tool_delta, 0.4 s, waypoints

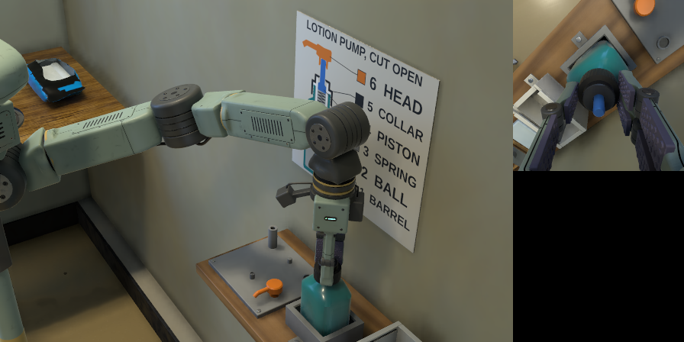R 116 721 877, 0 100 0, 16 0 99, 42. Camera 871, 0 53 85, 100 0 0

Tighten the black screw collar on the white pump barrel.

R500500500500500544491
